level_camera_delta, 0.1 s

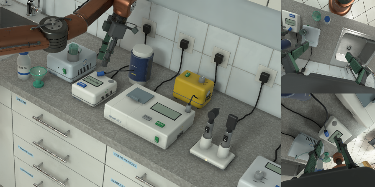R -44 1000 1730, -27 96 -9, 31 0 -95, 50. L -349 779 1908, 0 100 0, -82 0 57, 138. Camera 1160, 6 56 83, 99 -12 0

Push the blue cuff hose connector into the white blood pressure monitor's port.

R502505501500491500500 L500500500
